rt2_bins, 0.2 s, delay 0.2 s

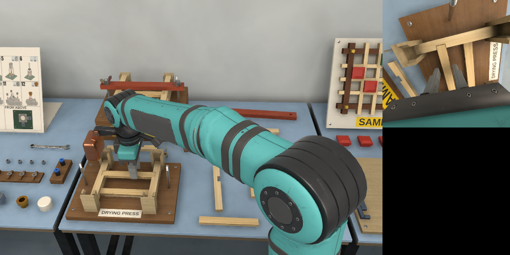R 544 338 56, 0 0 -100, -99 14 0, 31. Camera -200 213 802, 78 -5 -63, -8 -100 -2

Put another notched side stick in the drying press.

0 166 140 123 127 123 130 176
